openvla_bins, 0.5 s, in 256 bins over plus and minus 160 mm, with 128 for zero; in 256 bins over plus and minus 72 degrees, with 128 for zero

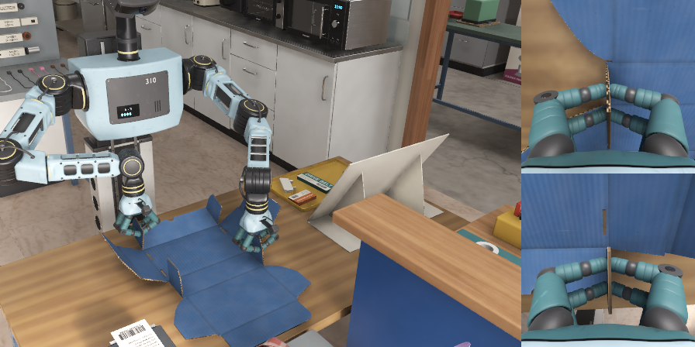R -342 176 1505, 1 92 38, -82 23 -52, 0, tips 19 -6 107, 19 7 107, -19 7 108, -19 -6 108. L -14 213 1476, -3 89 45, -83 23 -51, 0, tips 19 6 107, 19 -7 108, -19 -7 108, -19 6 108. Base. Camera 890, 3 -89 -45

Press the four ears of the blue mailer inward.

135 131 119 156 120 146 0 128 128 128 128 129 129 128 128 128 128 128 128 128 128 128 128 128 128 0 128 128 128 128 128 128 128 128 128 128 128 128 128 128 128
